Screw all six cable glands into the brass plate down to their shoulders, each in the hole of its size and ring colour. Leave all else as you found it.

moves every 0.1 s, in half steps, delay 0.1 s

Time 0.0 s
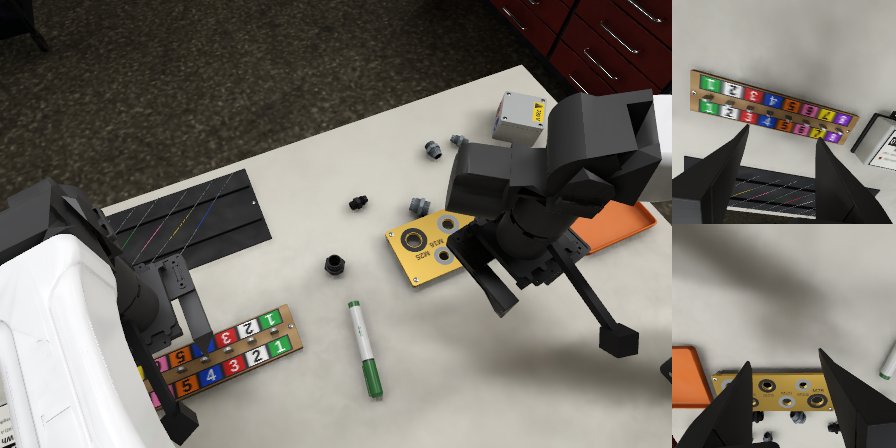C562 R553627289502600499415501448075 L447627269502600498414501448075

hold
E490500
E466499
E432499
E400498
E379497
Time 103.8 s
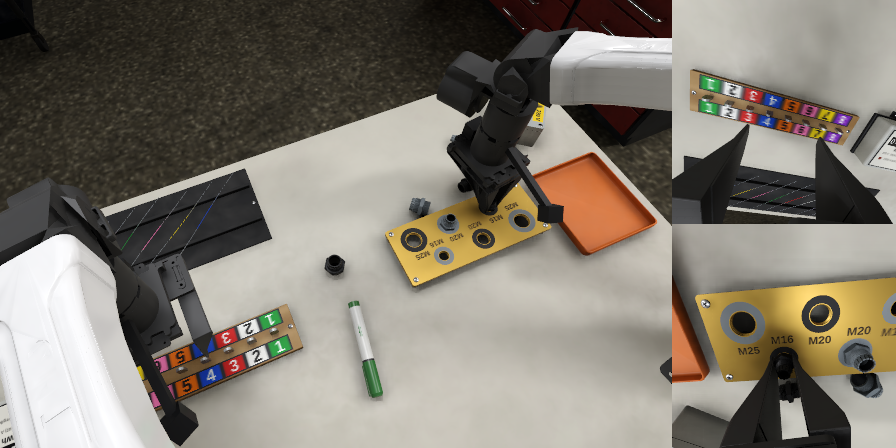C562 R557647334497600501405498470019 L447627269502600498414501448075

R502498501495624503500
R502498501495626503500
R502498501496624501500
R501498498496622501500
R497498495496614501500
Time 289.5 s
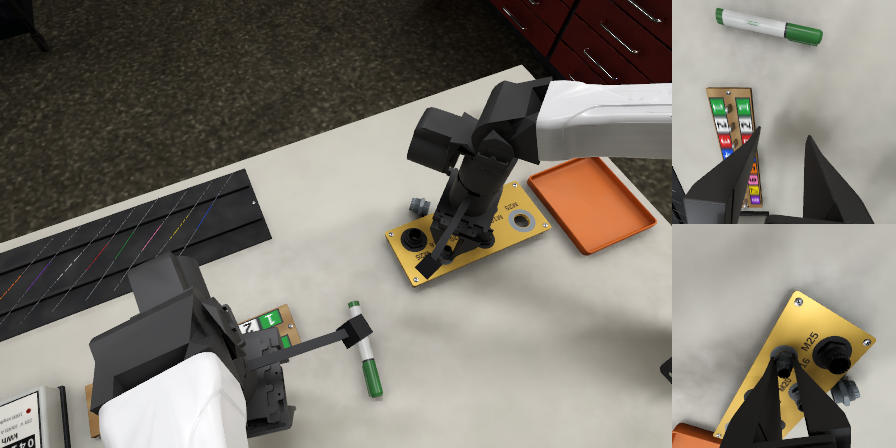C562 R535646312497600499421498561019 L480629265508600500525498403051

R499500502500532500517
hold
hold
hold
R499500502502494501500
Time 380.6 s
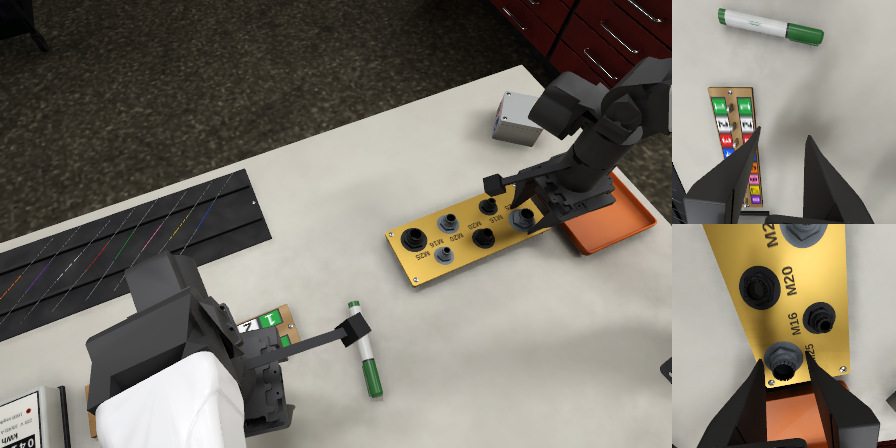C562 R569647328498600500464499593047 L480629265508600501525499403051

R502496501502410501500
R498496501502384501500
R494500498502376501500
R498502499501378498500
R498502499501376498500
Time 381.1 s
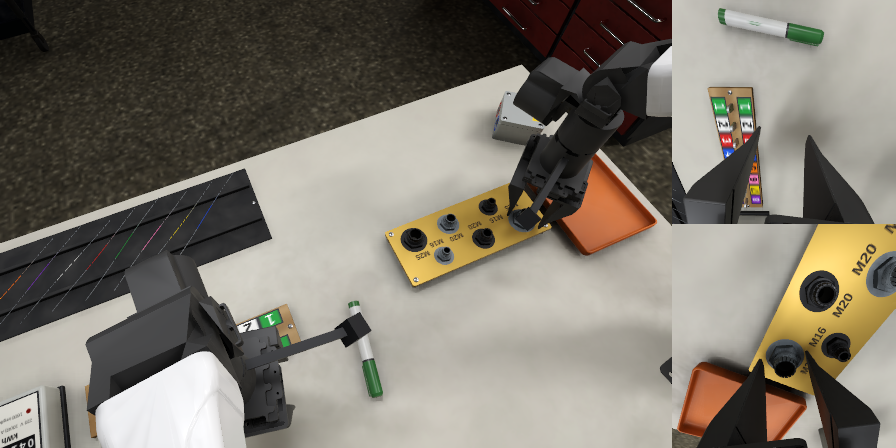C562 R569646328498600501404498529047 L480629265508600501525499403051

R498502499501376498500
R498502499502376499500
R498504499502376499500
R499502502502378499500
R499500502502378499500
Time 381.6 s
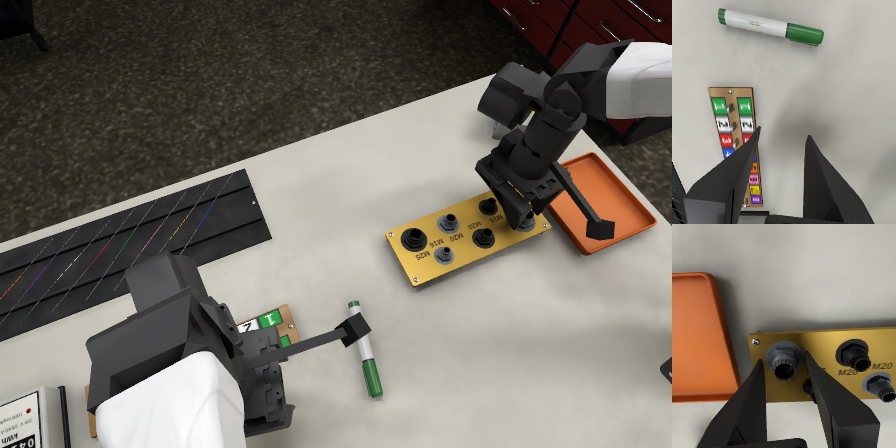C562 R570646327498600500427499431047 L480629265508600501525499403051

R499498502504378499500
R499500502504376499500
R502500501504376499500
R502496501504376499500
R502494501505376497500
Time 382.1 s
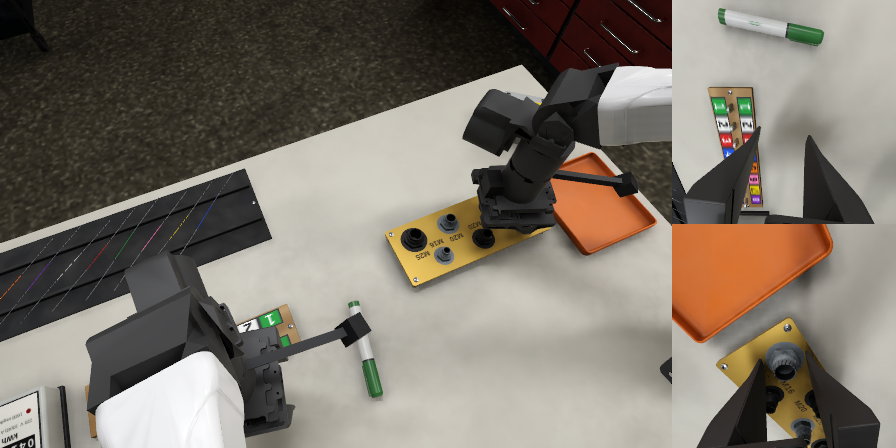C562 R569647328498600501513501401047 L480629265508600501525499403051

R502496501505376497500
R502496501504378499500
R502496501502378501500
R500496500501388502500
R499498498501426502500
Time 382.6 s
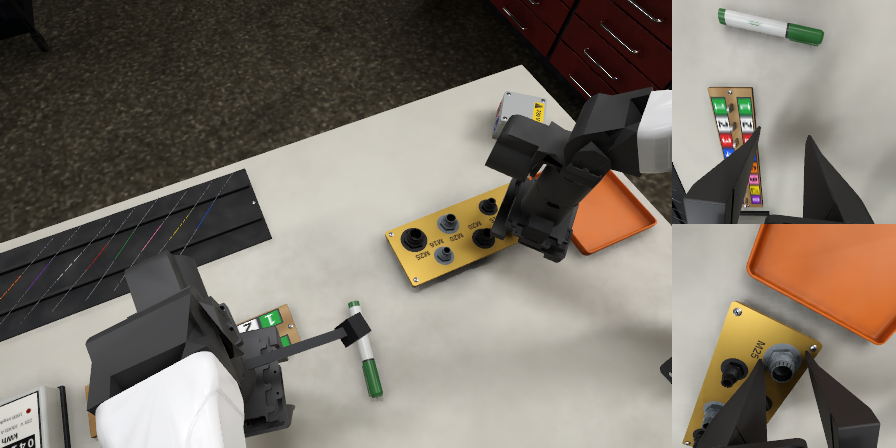C562 R570647328499600500595501470047 L480629265508600501525499403051

R500498500501468502500
hold
hold
R500498500500500500460
R500498500500500500460
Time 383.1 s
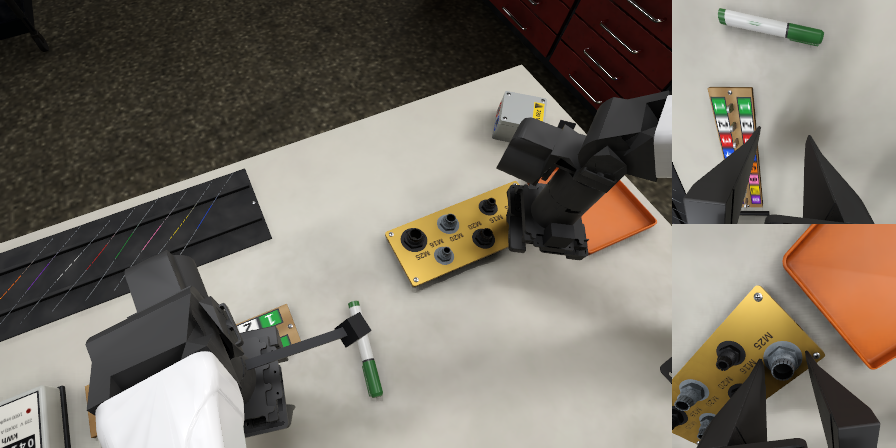C562 R569647328498600500599502484043 L480629265508600501525499403051

R500498500500500500460
R502498501500508500490
R502500501501546498490
R502502501499590498490
R503504503499620498500
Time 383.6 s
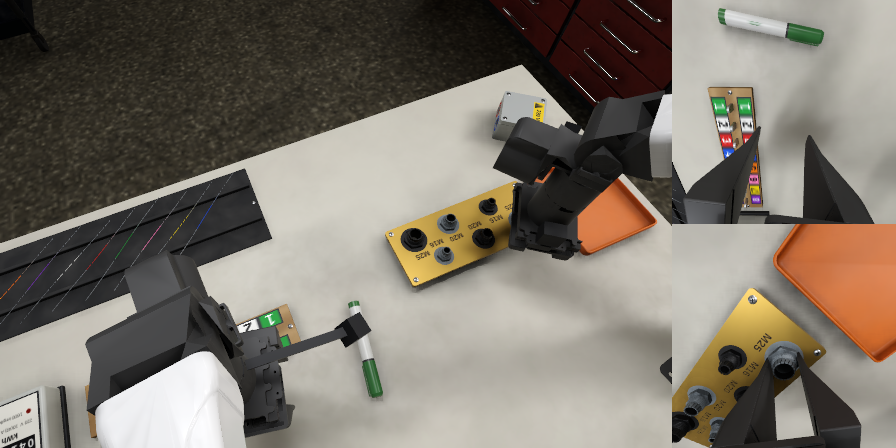C562 R569647328498600500590502457029 L480629265508600501525499403051

R505504503498628499500
R504504501496628499500
R502504501496626499500
R502504501496626499500
R500504500496624499500
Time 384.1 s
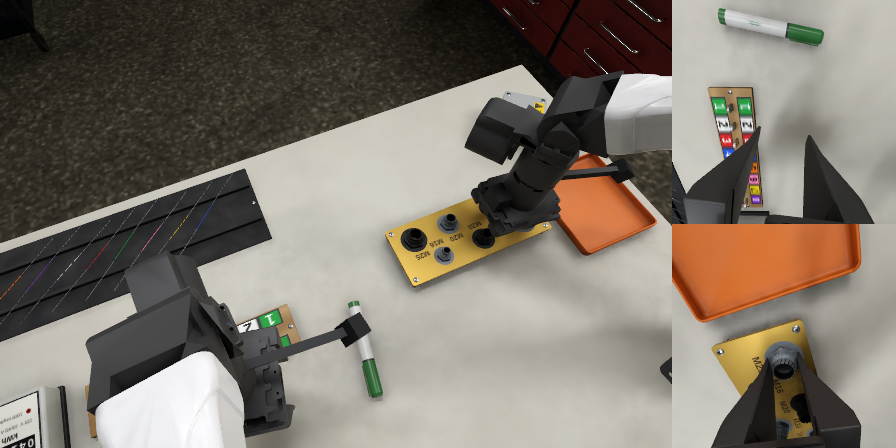C562 R569647328498600500507501400029 L480629265508600501525499403051

R500502500496626499500
R500502500496624499500
R500500500496624501500
R500500500497624503500
R502500501497626503500
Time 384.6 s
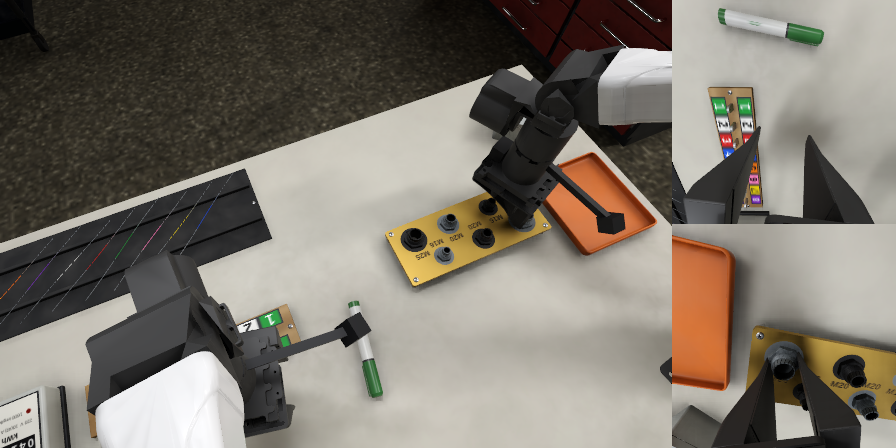C562 R569647328498600501423499436029 L480629265508600501525499403051

R502500499495626503500
R502500499495626503500
R502500501495622503500
R502500501497622503500
R501500498497624503500
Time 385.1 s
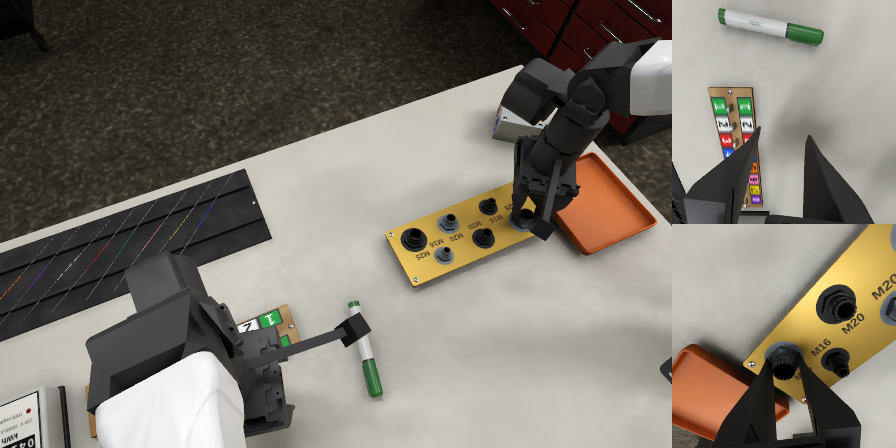C562 R569647328498600501410498544029 L480629265508600501525499403051

R499500496497624503500
R499500496497612503500
R502498499498576501500
R504498501500530500518
hold
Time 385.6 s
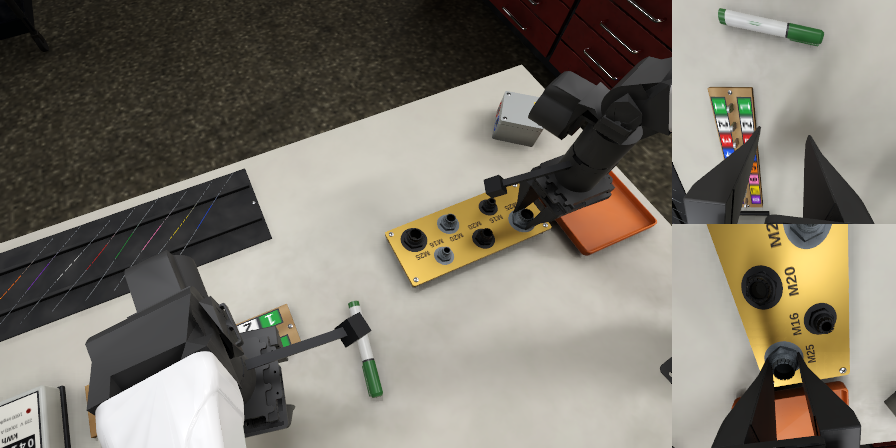C562 R569647328498600500465499593033 L480629265508600501525499403051

hold
hold
R499496504502496501500
R501496504502462501500
R499494504502426501500
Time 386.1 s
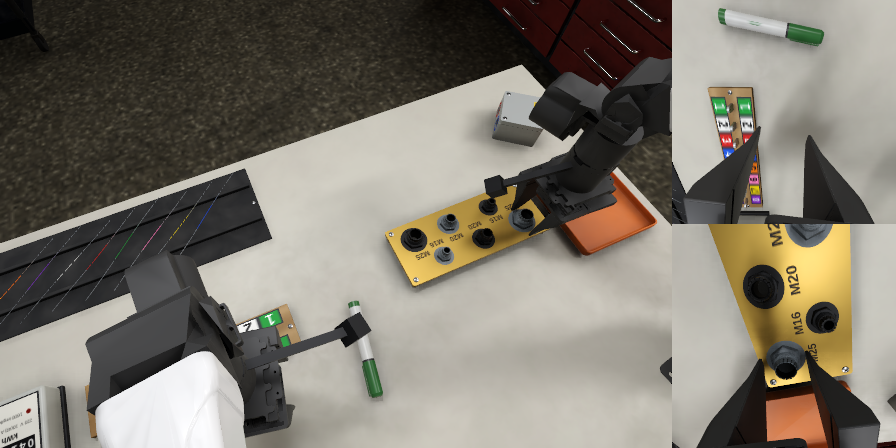C562 R570647327498600500456500590047 L480629265508600501525499403051

R497496505502404501500
R495502503502398501500
R498504499502398499500
R500504500502404499500
R498502499500436500500
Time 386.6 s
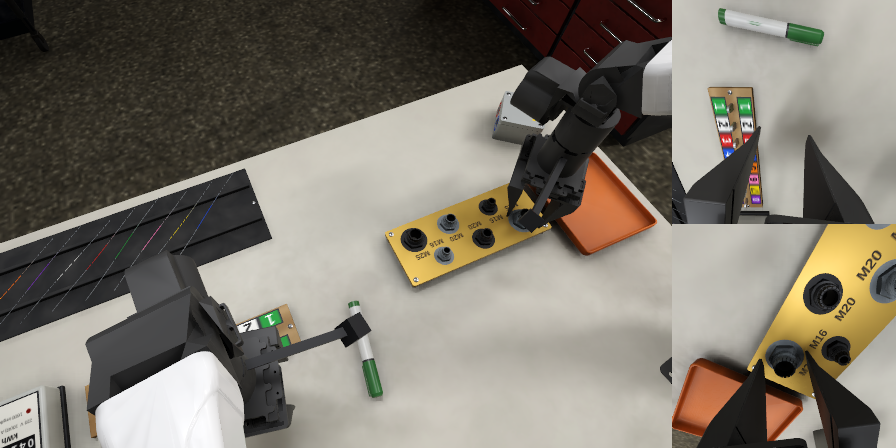C562 R569646328498600500407498536047 L480629265508600501525499403051

R498502501500470500500
hold
hold
R499500502501500498460
R501500502501500498460
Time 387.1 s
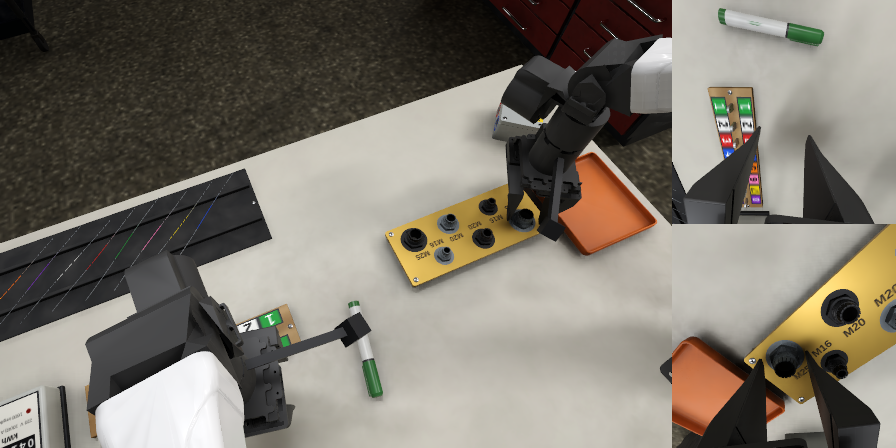C562 R570646328498600501401498516038 L480629265508600501525499403051

R499500502500500500462
R500500500501506498500
R502500501498530499500
R504500501498558499500
R502500499498574501500
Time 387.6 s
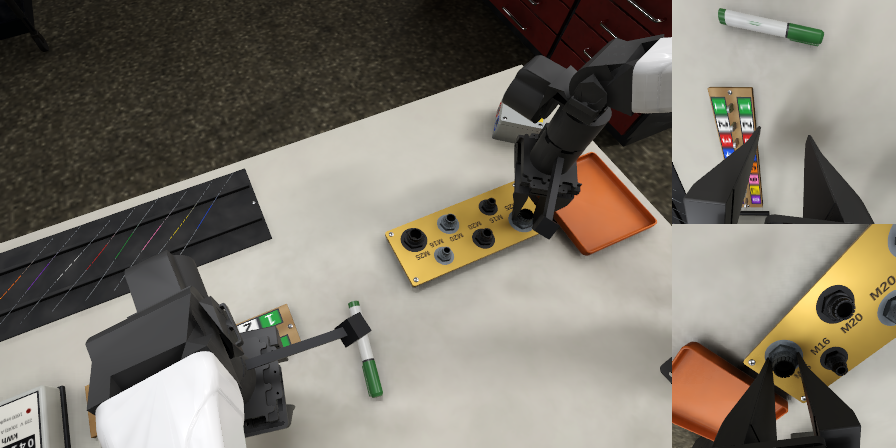C562 R569646328498600501406497533029 L480629265508600501525499403051

R502500501498580501500
R502500501498576499500
R502500501498568499500
R502500501498548501500
hold
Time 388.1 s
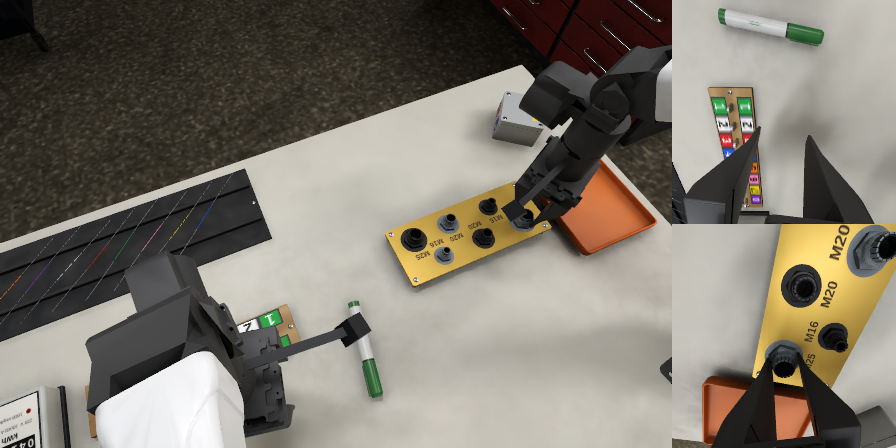C562 R569646328497600502427496568029 L480629265508600501525499403051

hold
hold
R502500499496510499518
R502498499497488497500
R502498501497484497500
R497498503498494499500
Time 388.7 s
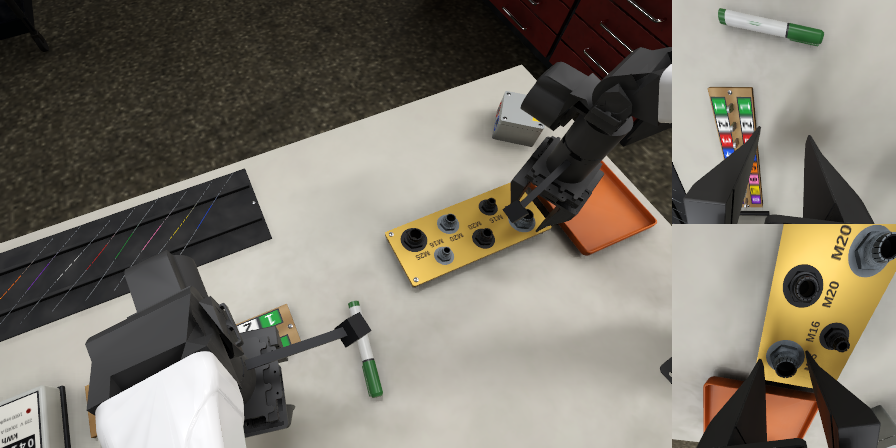C562 R570646327498600501422498563047 L480629265508600501525499403051

hold
hold
R504474501500500500500
R515444500502498501500
R538418498
R564408494
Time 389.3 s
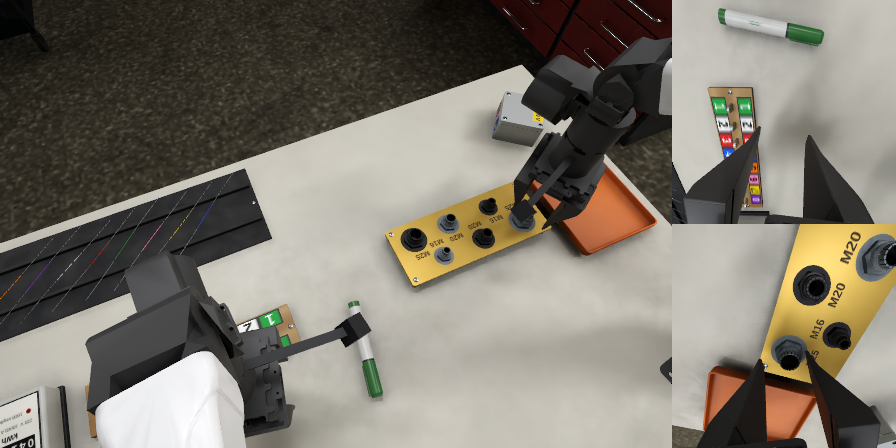C562 R572641327499600501421499561047 L480629265508600501525499403051

R591422491
R603446486502500501500
R593468484
R564482484
R536492489
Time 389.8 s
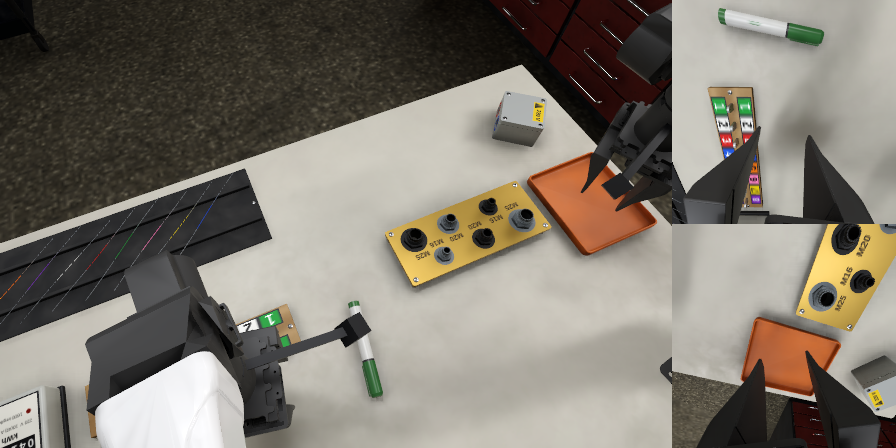C562 R593626325499600503421497561047 L480629265508600501525499403051

hold
hold
hold
hold
hold
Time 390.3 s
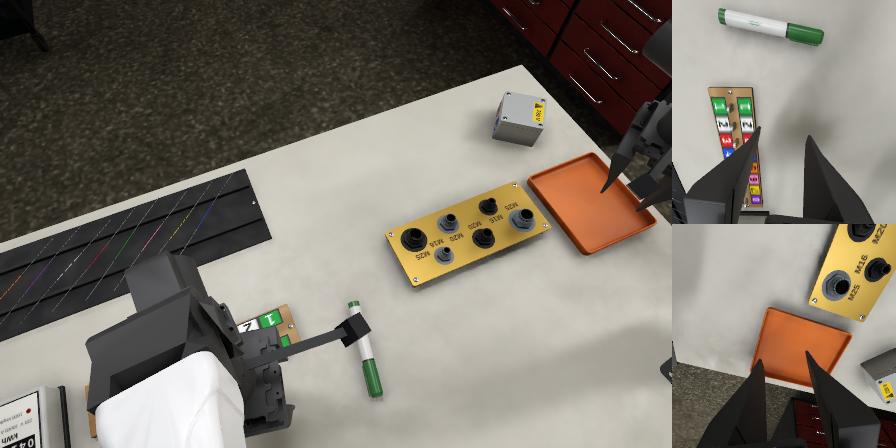C562 R595626325499600502421498561047 L480629265508600501525499403051

hold
hold
hold
hold
hold
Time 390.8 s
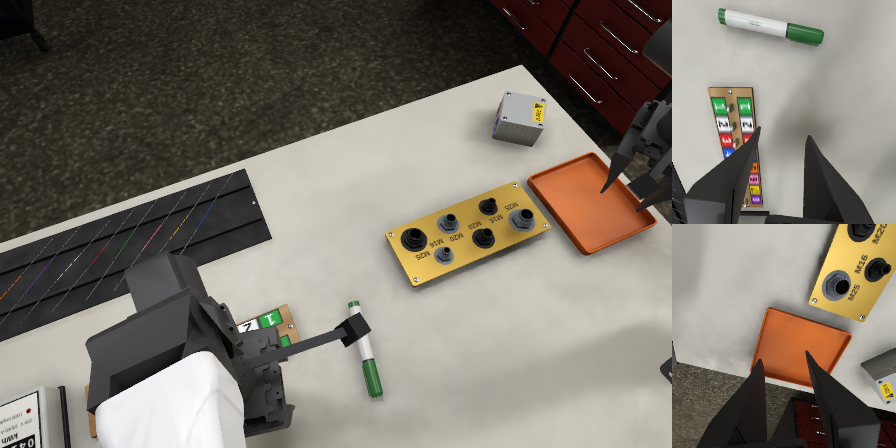C562 R595626325499600502421498561047 L480629265508600501525499403051

done
